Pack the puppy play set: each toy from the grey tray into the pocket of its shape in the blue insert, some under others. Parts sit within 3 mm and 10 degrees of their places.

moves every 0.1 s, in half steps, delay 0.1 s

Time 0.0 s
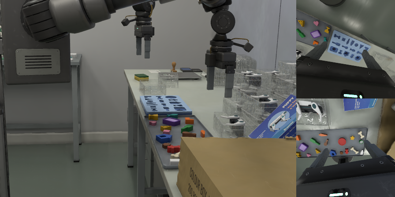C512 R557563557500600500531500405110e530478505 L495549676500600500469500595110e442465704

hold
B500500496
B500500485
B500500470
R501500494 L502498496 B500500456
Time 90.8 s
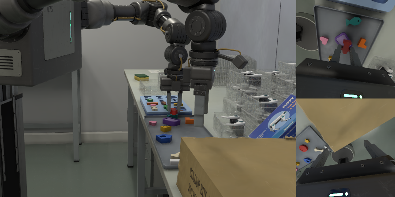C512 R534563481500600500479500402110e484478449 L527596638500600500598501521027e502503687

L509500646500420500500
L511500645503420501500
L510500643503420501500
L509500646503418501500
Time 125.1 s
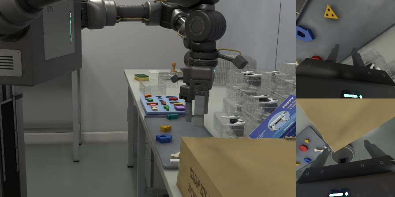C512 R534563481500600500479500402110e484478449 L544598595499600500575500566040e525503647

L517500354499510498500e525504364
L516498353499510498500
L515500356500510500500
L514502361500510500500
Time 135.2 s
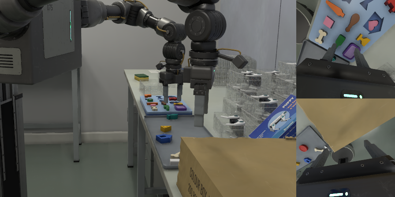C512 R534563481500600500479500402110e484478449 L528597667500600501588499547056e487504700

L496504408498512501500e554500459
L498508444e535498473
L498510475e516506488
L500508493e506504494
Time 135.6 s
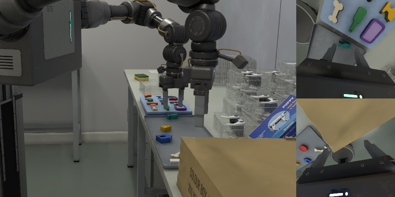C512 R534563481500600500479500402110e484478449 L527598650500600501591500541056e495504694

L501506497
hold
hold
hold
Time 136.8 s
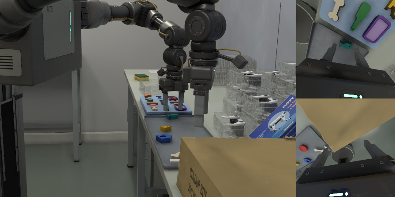C512 R534563481500600500479500402110e484478449 L527602650500600500592500540056e496506694

L499524498
L500518500
L500512500
L500506500500500500460
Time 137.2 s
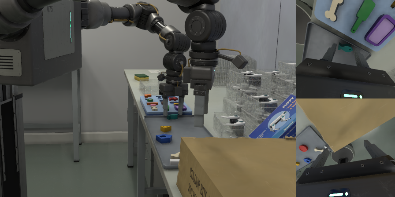C512 R534563481500600500479500402110e484478449 L527606650500600500592500539056e496507693

L500500500500500500460
L500500500500500500460
hold
L499500498500500500490
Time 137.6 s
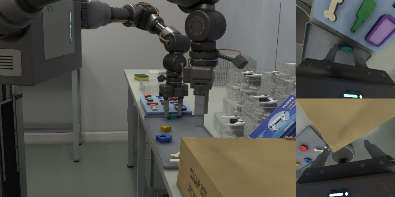C512 R534563481500600500479500402110e484478449 L527607650500600500592500539046e496508693

L499500498500500500490
L500498500500500500490
L500492500
L500484500
L498472501
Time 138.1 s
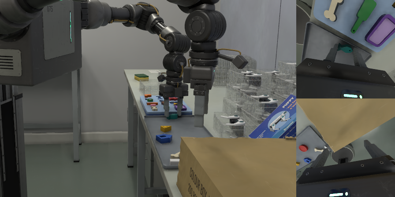C512 R534563481500600500479500402110e484478449 L527606650500600500592500539046e496507693

L499462506500496500500
L497460521500486500500
L494466539500474500500
L488478567500456500500
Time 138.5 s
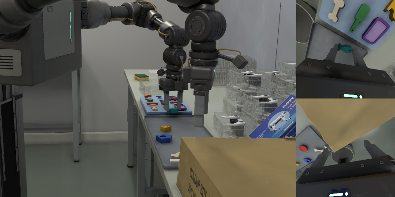C512 R534563481500600500479500402110e484478449 L527599653500600500589500545046e492504697

L483488593500440500500
L480494614500426500500
L477498628501418502500
L477500633501414502500
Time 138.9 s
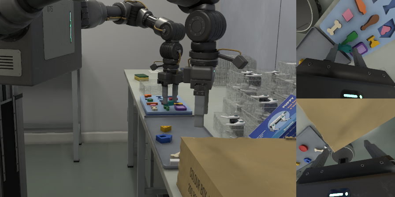C512 R534563481500600500479500402110e484478449 L524596672500600499561501579046e476505707

L478500630502414499500
L478502618502422499500
L480506600502436499500
L488510574501452502500
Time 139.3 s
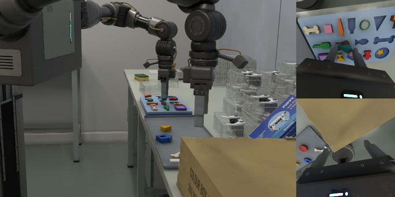C512 R534563481500600500479500402110e484478449 L519596698500600499508501600046e463507712

L492514548501468502500
L496514524502484499500
L499514510502494499500
L499510503
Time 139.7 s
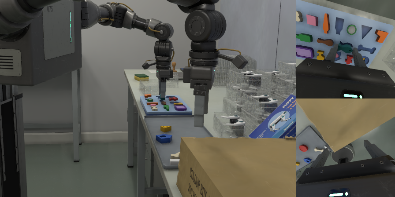C512 R534563481500600500479500402110e484478449 L518599707500600500488500599046e462507712

hold
hold
L501500497
hold
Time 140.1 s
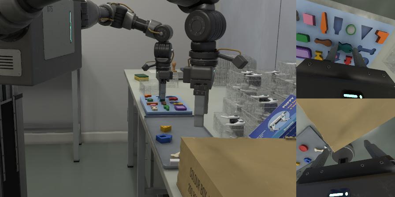C512 R534563481500600500479500402110e484478449 L517600707500600500488500599046e462507712

hold
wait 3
L498502501
L498504501
L498506501500502500500
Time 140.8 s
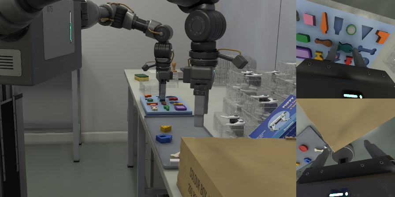C512 R534563481500600500479500402110e484478449 L517601707500600500488500599046e462508712

L500506500
L500506500
L499506498
L499508498
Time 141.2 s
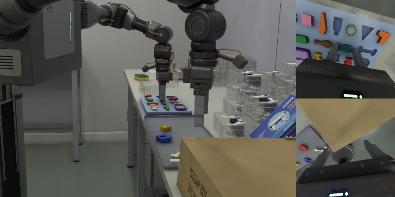C512 R534563481500600500479500402110e484478449 L517602707500600500489500599046e463508712

L500508500
L500506500500500500510
L500502500500500500505
hold
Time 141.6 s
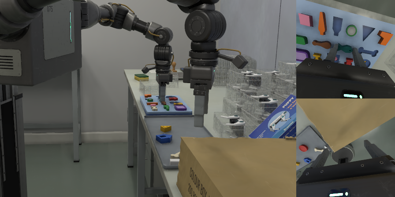C512 R534563481500600500479500402110e484478449 L517604707500600500489500599055e463508712

hold
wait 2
L500490500
L499482498
L500472496
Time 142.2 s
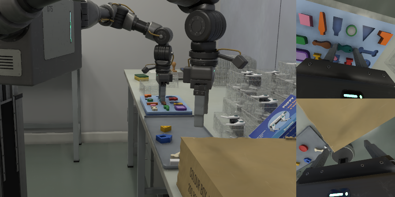C512 R534563481500600500479500402110e484478449 L517602707500600500489500599051e463508712

L500470488500504500496
L501478464500514500500
L500492436500524500500
L503498404500534500500
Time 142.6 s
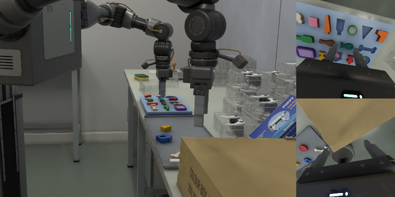C512 R534563481500600500479500402110e484478449 L517598702500600500495500600047e463507712

Re500502500 L502498380500542500500e544492484
L503498366500548500500
L504498360498548501500
L501500360498550501500
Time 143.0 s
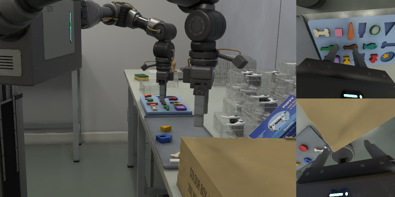C512 R534563481500600500479500402110e484478449 L518597681500600501520499598047e470506710

L502500361498550501500
L502500361498550501500e601492436
Re500496500 L502500361498548501500e605488422
L502500361500548500500
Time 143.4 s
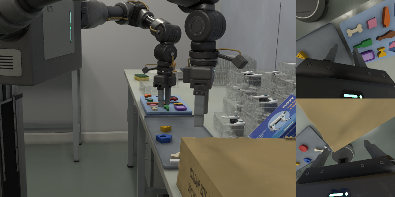C512 R534562481500600500479500402110e484477449 L519597650500600500556500583047e494504695

L502500361500550500500
L503498366498548501500
L502500373498544501500e581496392
L500502396498536501500
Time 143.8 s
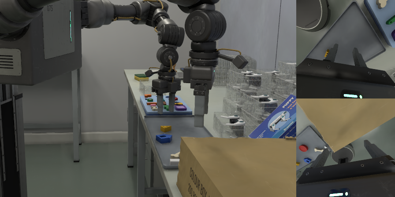C512 R534563481500600500479500402110e484477449 L519598622500600500581500559047e513504673

L501504423500528500500
L501506457500516500500
L501508483
L501506497497502499500
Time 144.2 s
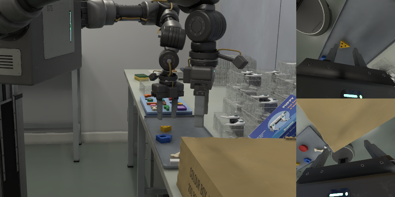C512 R534563481500600500479500402110e484477449 L519598608499600501590500545047e519504662

L500504500
L498502501
hold
L500500500
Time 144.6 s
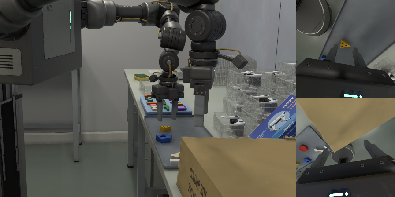C512 R534563481500600500479500402110e484477449 L519599608500600500590500544047e519505663

hold
hold
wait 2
L500508500
L502518499500498500500
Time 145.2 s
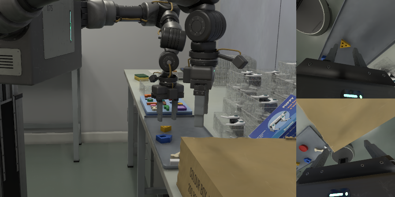C512 R534563481500600500479500402110e484477449 L519600608500600500590500544047e519505663

L502526499
L500528500
L498524501
L500518500
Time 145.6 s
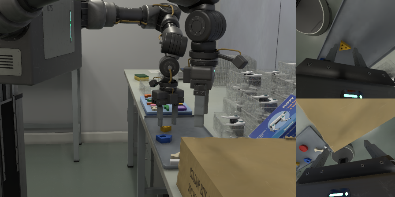C512 R534563481500600500479500402110e484477449 L520605608500600500589501545047e519509662

L500510500
L499506498500500500460
L500502500500500500460
L500500500500500500460
